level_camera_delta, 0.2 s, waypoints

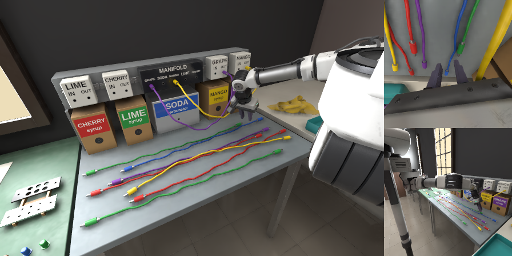R 242 429 751, 27 91 31, -77 1 64, 29. Base. Camera 499, -3 54 84, 100 5 0

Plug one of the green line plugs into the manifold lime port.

R484500533501500501500 B500500500
